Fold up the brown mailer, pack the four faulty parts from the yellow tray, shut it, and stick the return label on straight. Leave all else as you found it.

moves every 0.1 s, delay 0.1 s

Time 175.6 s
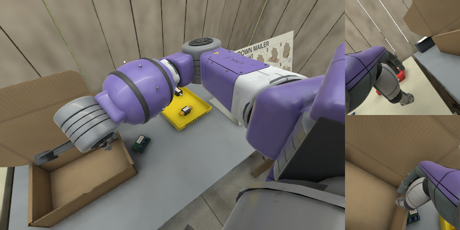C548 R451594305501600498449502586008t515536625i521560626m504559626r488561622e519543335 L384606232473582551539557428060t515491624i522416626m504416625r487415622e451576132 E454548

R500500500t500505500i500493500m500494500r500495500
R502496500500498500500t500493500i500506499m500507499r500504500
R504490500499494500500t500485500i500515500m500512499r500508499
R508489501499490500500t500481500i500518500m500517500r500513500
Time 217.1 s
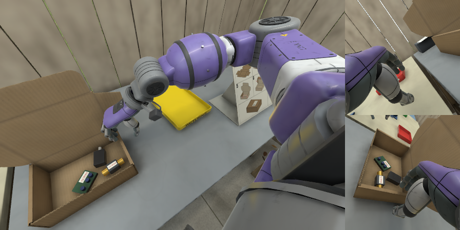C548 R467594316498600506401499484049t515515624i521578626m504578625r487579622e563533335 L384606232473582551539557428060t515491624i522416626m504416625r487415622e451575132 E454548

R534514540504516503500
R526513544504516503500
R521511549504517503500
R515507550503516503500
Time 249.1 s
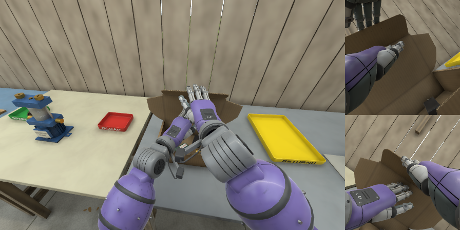C538 R517572339496576565496435576030t556604574i527644596m504654602r483645597e573594256 L518593349543563565464578448030t556396574i527356597m504346602r482355598e454609246 E508537

R499511505510500500500i500498503 L473518497e461500496
R499517506516500501500i500496504 L458522494497500497500r499498498e447498493
R499523507518500501500i500494506 L452513493493500492500r501499498e449495490
R499527510518501501500i500495505r500498502 L454502493489500488500e457493490
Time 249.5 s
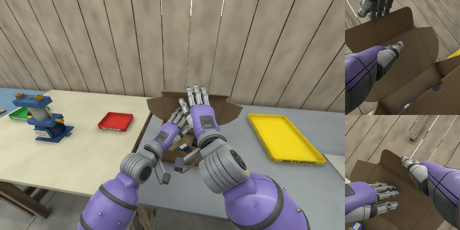C538 R517575341495561579497421561030t556604574i527644596m504654601r482646595e574600246 L504600347546563562468577445030t556396574i527356597m504346602r481355597e437608243 E508537

R500529515517501501500i500497503r500497503 L459495494487500487500r501500500e463491493
R500530519516500501500i499498503 L463493495486500487500e468491494
R501529521513499500500r499497503 L469492496487500487500e474492495
R501530523510500500500r499498503e481506498 L474490497487500486500e479492497
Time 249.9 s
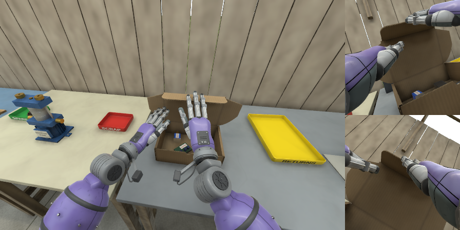C538 R517584348494541591498409541029t556604574i527643597m504654602r483645596e566606237 L489597344559564550483570431030t556396574i527356597m504346602r482355597e424605241 E508537

R502530524508500501500i499499501e493498511 L476489497486500486500e482493499
R506515516503500501500i499499501e502496510 L480489499487501487500e487493501
R514490502495500500500i499499501r500497504e508498499 L485491501488501489500e491495502
R520469490490500499500i499499500r499497504e520496496 L488492502489500489500e493496504
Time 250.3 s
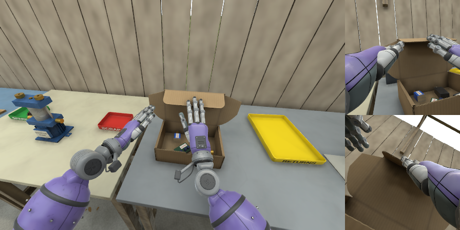C538 R520589353495537593498407536029t556604574i526642599m504654602r483645597e565605238 L481593343571560538494558419030t556396574i527356597m504346602r482355597e418602240 E508537

R525462482488500499500i500501499e537488502 L489492502489500489500e495497505
R529462480486499500500i501502498 L488491504487500488500e496497507
R527470485486498505500 L489491507486500488500e497496509
R521479494489497512500r500500499 L490492508486500488500
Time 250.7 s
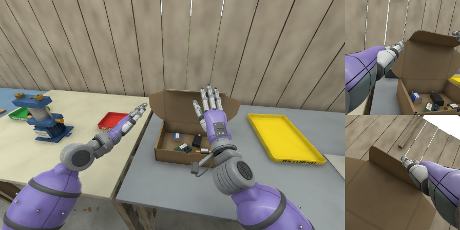C538 R531574346493552585499415553029t556604574i527643597m504654602r482643600e583597241 L476589344580553527503543410030t556396574i527356597m504346602r482355597e415600243 E508537

R517486501491497516500r500502498 L491492509486500488500
R517490503491497517500 L491492511485500488500
R517493503491496517500r501501498 L492491513485499488500
R517497502491496517500 L494492513486499488500
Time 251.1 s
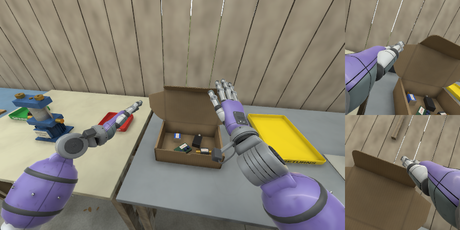C538 R537570346476560577515424564029t556604574i527644597m504654602r482645598e590592242 L473585348589543517509522403030t556396574i527356597m504346602r482355597e415599249 E508537

R517499502491496518500 L495490515486500488500
R517500503491497517500r500499500 L496489517486500488500
R517501504491497517500r499503496 L498487520486500488500
R518502504491497517500 L500486521486501488500
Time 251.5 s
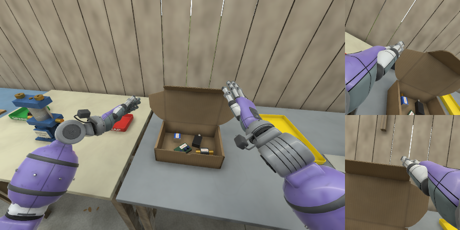C538 R544570347457561567529439574029t556604574i527644597m504654602r483641603e597587240 L472580355595529510510500401030t556396574i527356597m504346602r482355597e416596258 E508537

R517503503491496517500 L503482524486502488500
R517503504491497517500 L504480525486502489500
R516503504491497517500r500503496 L503485518491501493500
R515503504491497517500r500499500
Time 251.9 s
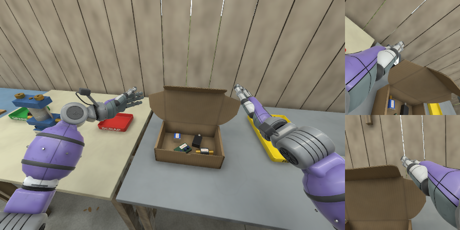C538 R550571348440556557538458582029t556604574i527644597m504654602r482642601e603582238 L473572364599516503506480402030t556396574i527356597m504346602r482355597e419591270 E508537

R514502504491497517500r500503496 L500499500500500499500
R513502504491497517500 L500500499
R513502504491497517500e514482499
R512503503491497517500e513482500
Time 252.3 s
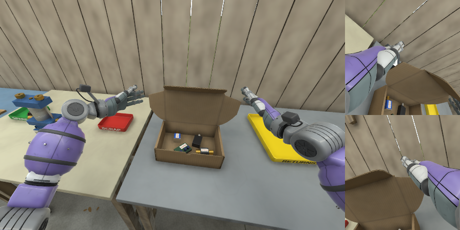C538 R555572350424546547542479588029t556604574i527644597m504654602r483642601e608576238 L473572364599515503506480402030t556396574i527356597m504346602r482355597e419591270 E508537

R512502503491497517500e510485500
R511502503491497517500e507489501 L500500500
R511501503491497517500e504492502
R510502502491496517500r500499500e501498502
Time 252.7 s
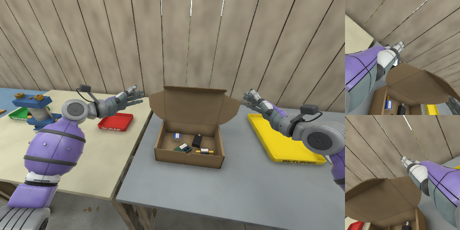C538 R559572350413531538541501591029t556604574i527644597m504654602r483642601e612570239 L473572364599515503506480402030t556396574i527356597m504346602r482355597e419591270 E508537

R510502501491496518500r500503496
R509503501491497517500
R506501500494498511500
hold
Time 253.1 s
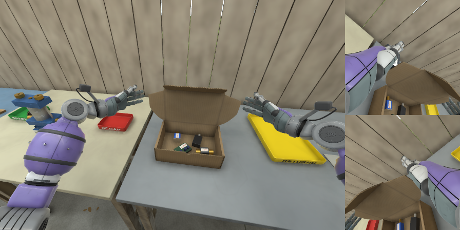C538 R563572350406515532534519592029t556604574i527644597m504654602r483642602e610572239 L473571364599515503506480402030t556396574i527356597m504346602r482355597e419591270 E508537

hold
R500500500
R499500500 L502500500
R487500501 L516500497
R474500501 L530500493
